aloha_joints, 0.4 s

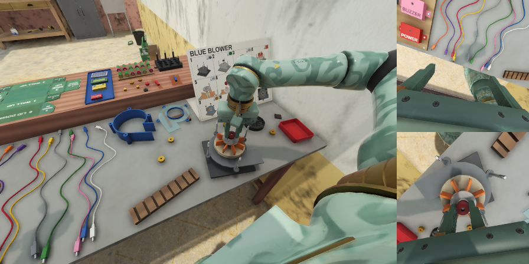R joints 108 72 -106 125 -122 100 -125, 390 -321 134, 0 0 -100, 55 84 0, 24. L joints 109 64 -79 105 154 -140 97, 448 347 292, 0 0 -100, 0 -100 0, 110. Torso joints 308. Base. Head -31 47. Camera 146 -41 523, 58 -35 -73, -51 -86 0
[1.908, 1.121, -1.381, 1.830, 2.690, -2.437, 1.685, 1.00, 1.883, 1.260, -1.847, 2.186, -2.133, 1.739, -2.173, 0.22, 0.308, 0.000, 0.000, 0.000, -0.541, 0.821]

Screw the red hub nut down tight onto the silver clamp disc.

[1.908, 1.120, -1.381, 1.830, 2.689, -2.437, 1.685, 1.00, 1.787, 1.264, -1.739, 2.183, -2.165, 1.781, -1.326, 0.00, 0.308, 0.000, 0.000, 0.000, -0.539, 0.821]
